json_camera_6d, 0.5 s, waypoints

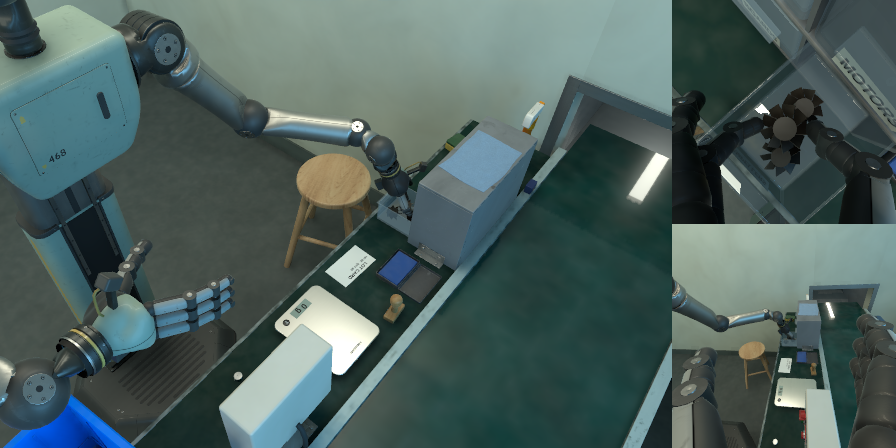R -213 66 784, 52 -52 67, 85 41 -34, 126, tips 0 -75 145, 23 74 147, 0 74 147, -23 74 147. L 206 -58 1640, 39 57 73, 10 76 -65, 40, tips 0 30 145, 23 -78 145, 0 -27 146, -23 -78 145. Camera 1253, 3 -65 -76
{"right": {"position": [-0.213, 0.066, 0.784], "rotation": [0.097, -0.750, -0.655, 0.846, 0.408, -0.343], "gripper": 0.126, "thumb": [0.000, -0.075, 0.145], "index": [0.023, 0.074, 0.147], "middle": [0.000, 0.074, 0.147], "ring": [-0.023, 0.074, 0.147]}, "left": {"position": [0.206, -0.058, 1.640], "rotation": [0.915, -0.324, -0.239, 0.099, 0.757, -0.645], "gripper": 0.040, "thumb": [0.000, 0.030, 0.145], "index": [0.023, -0.078, 0.145], "middle": [0.000, -0.027, 0.146], "ring": [-0.023, -0.078, 0.145]}}

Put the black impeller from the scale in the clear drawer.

{"right": {"position": [-0.213, 0.066, 0.784], "rotation": [0.095, -0.750, -0.655, 0.846, 0.408, -0.343], "gripper": 0.126, "thumb": [0.000, -0.075, 0.145], "index": [0.023, 0.074, 0.147], "middle": [0.000, 0.074, 0.147], "ring": [-0.023, 0.074, 0.147]}, "left": {"position": [0.206, -0.057, 1.642], "rotation": [0.915, -0.326, -0.240, 0.100, 0.757, -0.646], "gripper": 0.026, "thumb": [0.000, 0.030, 0.145], "index": [0.023, -0.079, 0.145], "middle": [0.000, -0.026, 0.146], "ring": [-0.023, -0.079, 0.145]}}
